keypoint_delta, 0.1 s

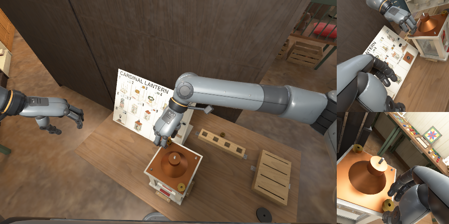R 1 522 268, 0 100 1, -70 1 -72, 30, tips 16 23 124, 26 70 125, 6 70 124, -13 40 67. L -324 431 266, -1 100 -1, -87 -1 -48, 45, tips 17 -16 123, 26 -77 125, 6 -77 125, -13 -40 66. Base. Head 1 53. Camera 1599, 0 80 60, 100 0 0

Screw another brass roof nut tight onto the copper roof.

R499500500483499510521499487t500500500i500500500m500499500r500500500 L500500500499500500499500500t500500500i501500500m500500500r500500500 B500500500
